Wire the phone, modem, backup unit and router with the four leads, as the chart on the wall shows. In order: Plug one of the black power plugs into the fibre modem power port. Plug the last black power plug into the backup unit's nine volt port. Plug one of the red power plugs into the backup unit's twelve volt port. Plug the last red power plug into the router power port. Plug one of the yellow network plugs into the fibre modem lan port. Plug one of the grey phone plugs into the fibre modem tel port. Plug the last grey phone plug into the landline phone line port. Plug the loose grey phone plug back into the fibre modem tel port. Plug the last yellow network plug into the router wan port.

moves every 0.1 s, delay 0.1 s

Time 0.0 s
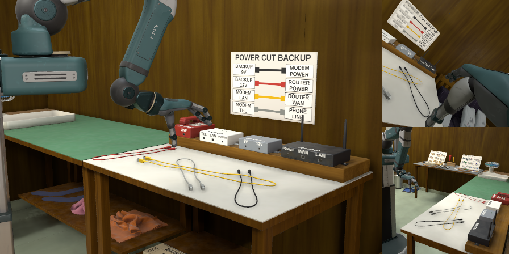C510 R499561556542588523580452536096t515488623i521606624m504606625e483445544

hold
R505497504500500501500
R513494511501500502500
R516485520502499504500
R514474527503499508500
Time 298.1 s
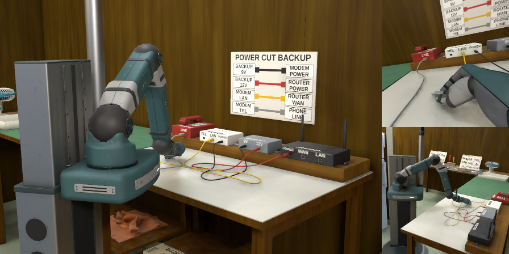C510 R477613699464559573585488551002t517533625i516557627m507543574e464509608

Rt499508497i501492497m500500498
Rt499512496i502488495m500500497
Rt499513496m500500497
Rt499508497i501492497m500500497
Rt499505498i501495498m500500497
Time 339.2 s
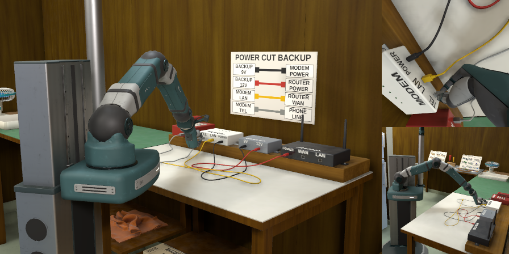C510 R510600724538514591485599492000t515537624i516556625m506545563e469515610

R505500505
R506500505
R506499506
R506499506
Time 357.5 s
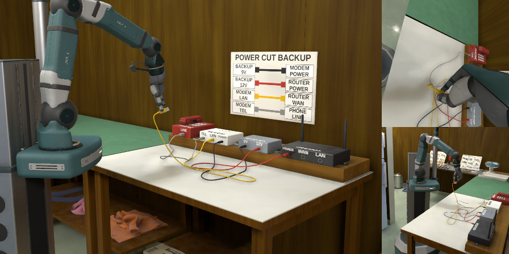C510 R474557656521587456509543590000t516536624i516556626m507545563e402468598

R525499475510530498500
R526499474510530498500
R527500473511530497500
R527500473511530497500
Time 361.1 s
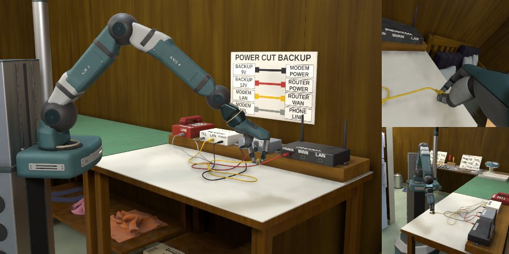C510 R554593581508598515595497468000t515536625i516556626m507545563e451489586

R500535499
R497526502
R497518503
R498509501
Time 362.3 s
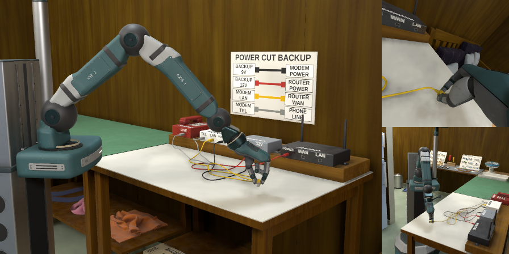C510 R554605581509598516595496468000t515536625i516556626m507545563e457495585

hold
hold
R500508500t502513496i502487495
R500516500t502511497i502490496
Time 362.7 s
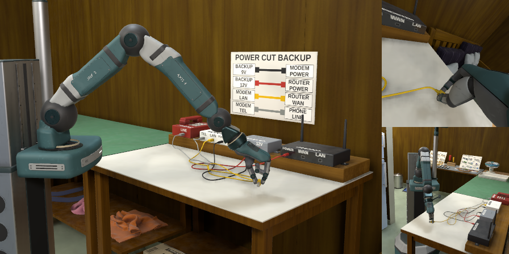C510 R554605581509598516595496468000t515536624i516556626m507545563e457495585

R500518500t502509498i502491497
R500514500t502508498i501493498
R500508500t502507498m500500501
R499506500t501506498i500493498m500500502
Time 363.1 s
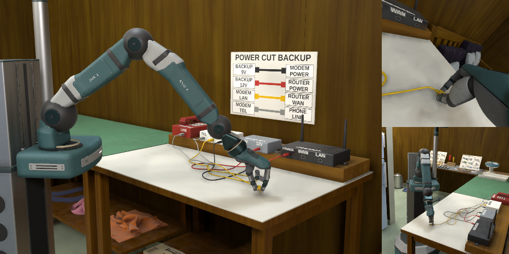C510 R554612581509598516595496468001t516535625i516557626m507545563e460499585

Ri501494498
R500501500m500499502
Rt501505499m500499502
hold
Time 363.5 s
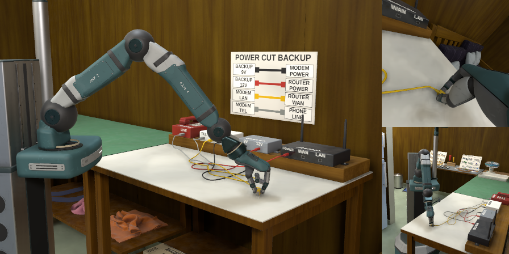C510 R554613581509598516595496468000t516535625i516557626m507544565e460499585

Rm500500502
Ri501495498
hold
R500500500498497501500
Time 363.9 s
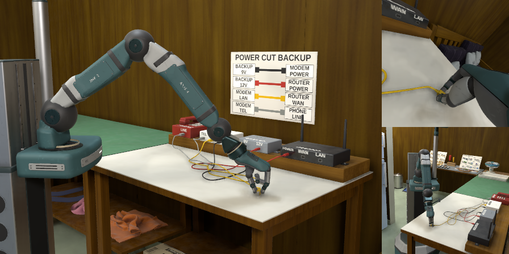C510 R554613581509598516595496468001t516535625i516557626m507544567e460499585

R500500501491489502500i500496499
R501500503485481503500m500500501
R501499503483477502500
R501499503482476501500
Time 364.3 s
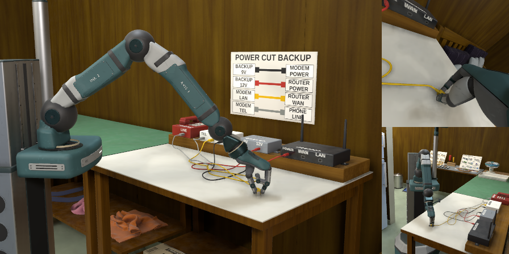C510 R554613581504600502599496487001t516535625i516558626m507544568e461499586

R499500504482477500500t500504499
R499501504482477498500
R498501504483478497500
R498501503483479496500
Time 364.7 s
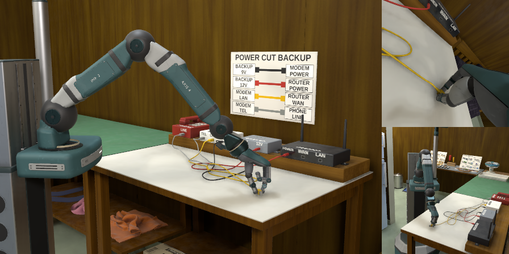C510 R554613582509597478598496522001t516535625i516558626m507544568e460499588

R498501503483480496500
R498501503482481495500
R498502502483481495500
R498502502483482494500
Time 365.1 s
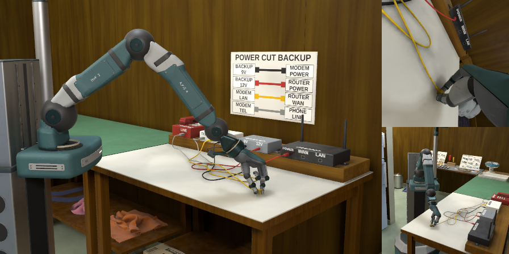C510 R554613582524588459587499549001t516535625i516557626m507544568e460498589

R497502501483484493500
R497502501483485492500
R497503501484487491500
R497503501485488490500
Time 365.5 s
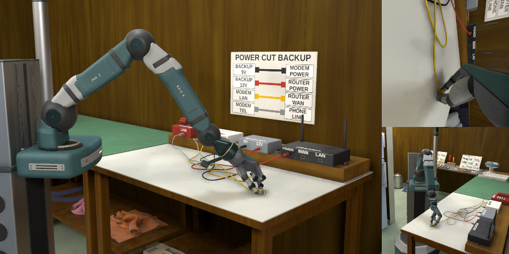C510 R553613582543573447574505567001t516535625i516557626m507544568e461499590

R498503501485489490500
R498502501487491491500
R499502500492495495500
R499501500497498498500
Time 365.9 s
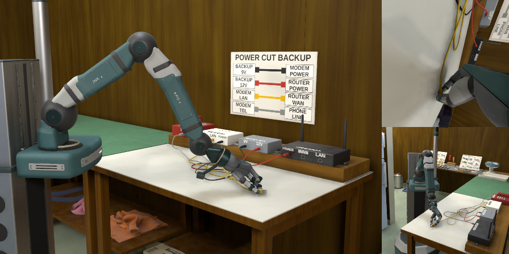C510 R553613583560555442565510576001t516535625i516557626m507544568e462501591

hold
R500500500
hold
hold
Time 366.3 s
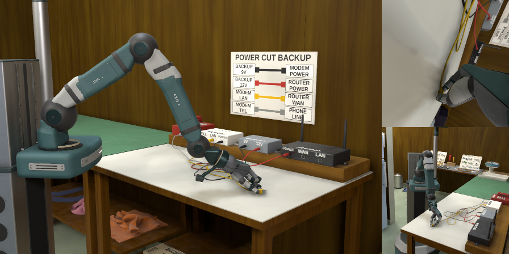C510 R553613583560554441564510576001t516535625i516557626m507544568e462501591

hold
Rt499503499i500497499m500500501
Rt500501500i500499500m500500501
Rt500498500i500502500m500500499
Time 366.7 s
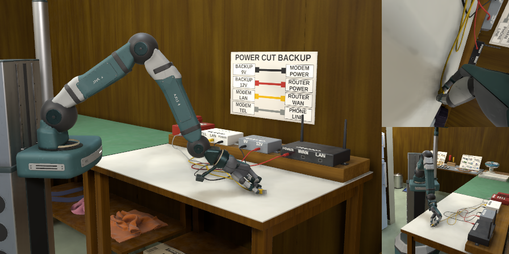C510 R553613583560554441564510576001t516535625i516558626m507544569e462501591

Rt500496500i499503500m500500499
Rt500493500i499507500m500499500
Rt500493499i500508499m500499503
Rt500496499i500505499m500499504
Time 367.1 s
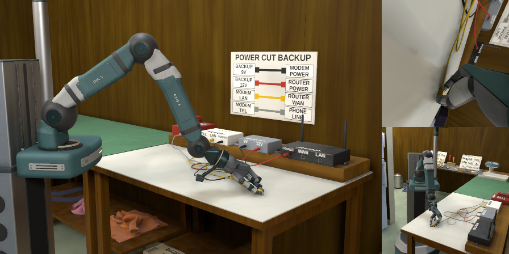C510 R553613583560554441564510576010t516529625i515564626m507543569e462501591

Rm499500504
hold
Rm500500502
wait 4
R501500500502501499500
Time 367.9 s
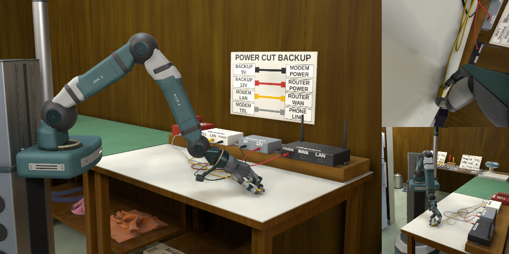C510 R553613583560554441564510576012t516527624i515566625m507543574e462501591

R502499502505502498500
R503499503507504497500
R504498504509504496500
R505498504510505495500
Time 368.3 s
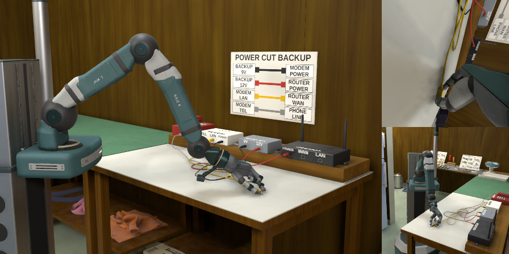C510 R554613584560557444568501573012t516527624i515566625m507543574e463502591

R505498504511505495500
R504499504510504496500
R503499504508503496500
R502499503506502497500
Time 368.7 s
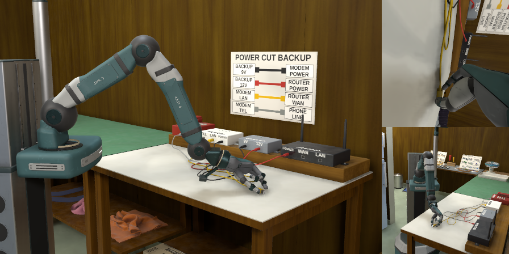C510 R556613586560561448572487568012t516527624i515566625m507543574e464503591

R502499502504502498500
hold
hold
R500500500500500500500
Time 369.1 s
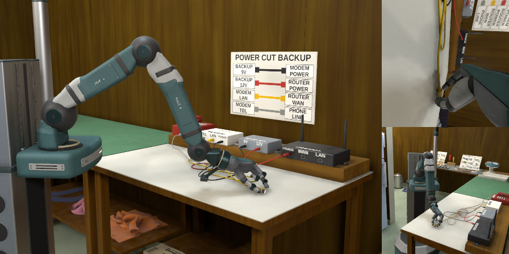C510 R557612586560562450573483566012t516527624i515566625m507543574e464504591

hold
hold
hold
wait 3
R498500500
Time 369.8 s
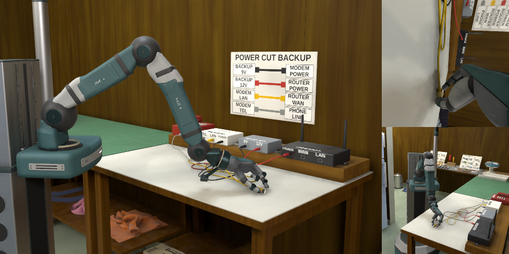C510 R557612586560562450573483566012t516527624i515566625m507543574e464504591

R495501501
R494501501
R494502501
R495501501
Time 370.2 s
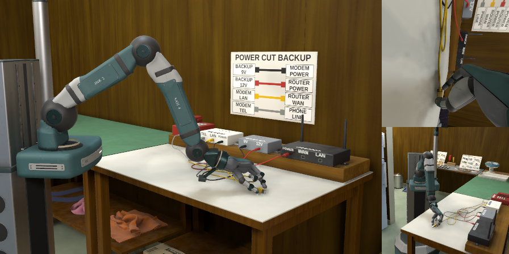C510 R555613586560562450573483566012t516527624i515566625m507543574e464503592

R496501501
R498500501500500500500
hold
Rt500500501
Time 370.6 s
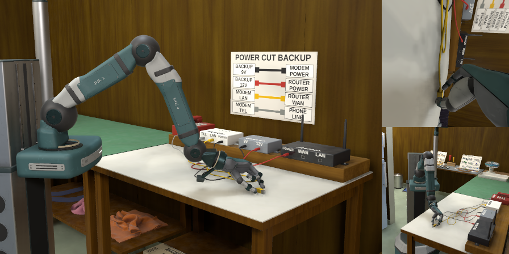C510 R554613587561562450573483567012t515528625i515566625m507543574e464503592

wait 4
R500501500
Rt500506500i500497501
R500501500
R500501500t501506500i500495500
Rt501506500i501493500
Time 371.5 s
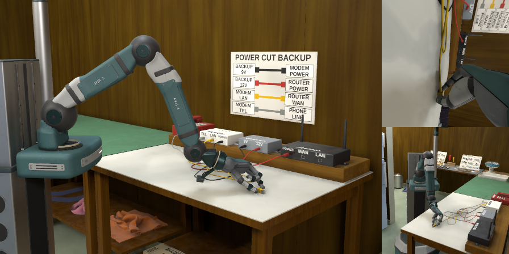C510 R553613587561562450573483567005t514533625i515563626m507543574e464503592

Rt501506500i501493500
Rt501506500i501494500
Rt501503499i500496499
Rt501507497i501492497m500500499
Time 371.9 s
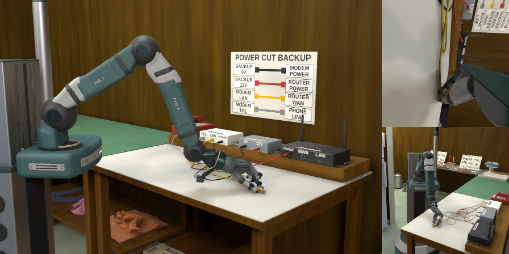C510 R553613587561562450573483567000t515536625i516559627m507543574e464503592

Rm500500497
Rt501506498i501494498
Rm500500497
Rm500500497
Rm500500497
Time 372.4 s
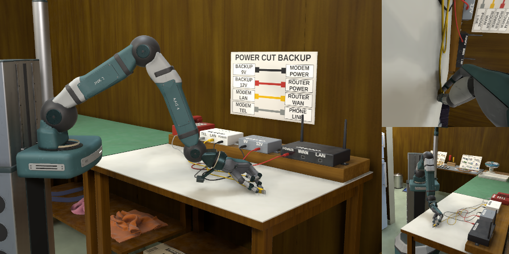C510 R553613587561562450573483567000t515536625i516558626m507543569e464503592

Rt501507498m500500497
R500498500t501508498i501493498m500500497
R500495500
R500490500m500501498
R500485500m500501498
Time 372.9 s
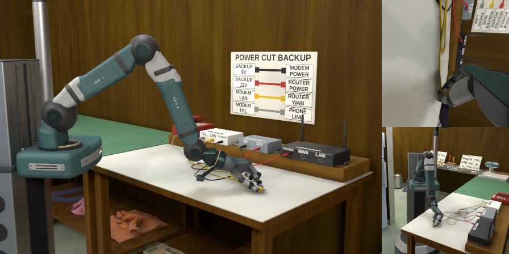C510 R554611587561562450573483567000t515536625i516558626m507544566e463502592

R500477500
R500472500
R500473500
R500480500
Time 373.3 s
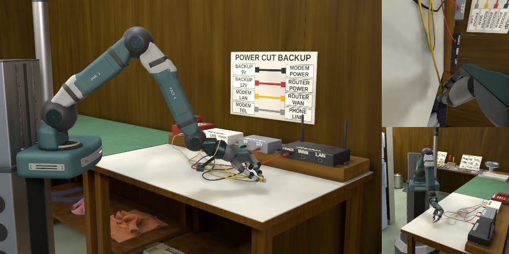C510 R553601587561562450573483567000t515536625i516558626m507544564e457495592

R500489500
R500496499
hold
hold
